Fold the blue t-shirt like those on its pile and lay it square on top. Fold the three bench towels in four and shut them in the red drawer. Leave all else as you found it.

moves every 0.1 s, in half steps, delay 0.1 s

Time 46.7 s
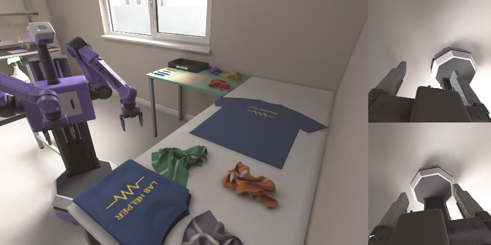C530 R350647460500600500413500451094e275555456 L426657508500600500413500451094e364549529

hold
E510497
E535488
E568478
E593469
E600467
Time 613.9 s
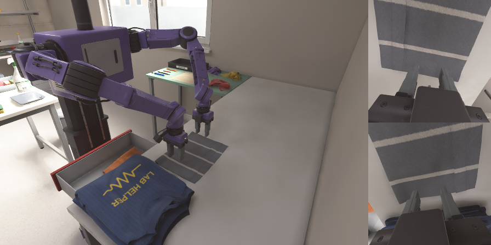C530 R489644426502600499582498442044e434542382 L522644475502600499419502558044e506536541

R437516526 L452518554
R443520525500500500496 L457518546500500500496
R458518519 L466516534
R469514515e499504498 L477514524
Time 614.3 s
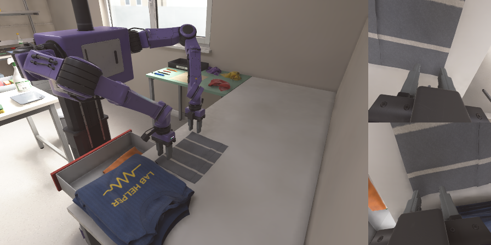C530 R478647431502600499582497442040e433540381 L514647485502600498419503558040e505535547

R483508507e499508498 L487510514
hold
hold
R500500500
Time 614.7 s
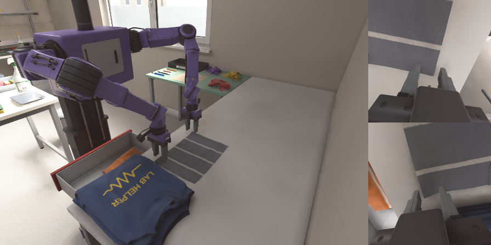C530 R475648432502600499582497442040e433541381 L512648487502600498419503558040e505535548

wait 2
R500504500 L500502500
R498508501 L500506500
R498514501 L500514500
R496518502 L500518500e502516495
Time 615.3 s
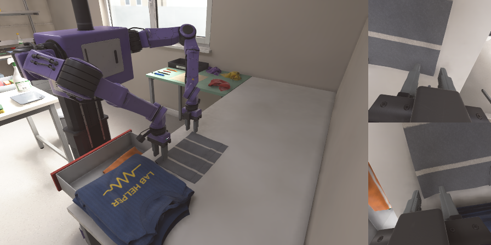C530 R475649432502600499582497442040e433541381 L512649487502600498419503558040e505536548

R496522500 L498524501e502518499
R494526501 L498526501
R496524500499500498500 L499524503
R495524503 L498522501
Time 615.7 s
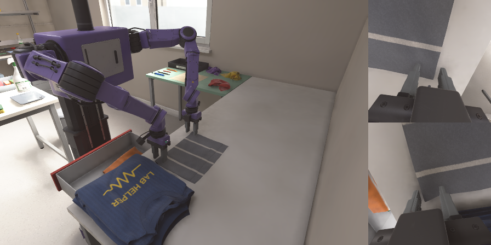C530 R474653432502600499582497442040e434544382 L512653487502600498419503558040e505539547

R498516501 L500518500
R497512499 L500514500
hold
hold
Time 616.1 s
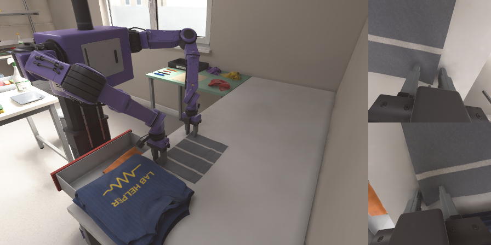C530 R473656432503600498581497442040e434545383 L512656487502600498419503558040e505540546

hold
L500502500500500500500
hold
hold
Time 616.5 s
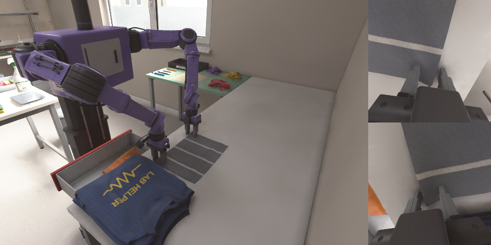C530 R473656432503600498581496442040e434545383 L511656487503600498419503558040e505540546

R502502499500500500494 L502502499500500500494
R505502497500500500487 L505502497500500500487
R507502496 L507502496
R508502493501500502492 L507502496501500502492
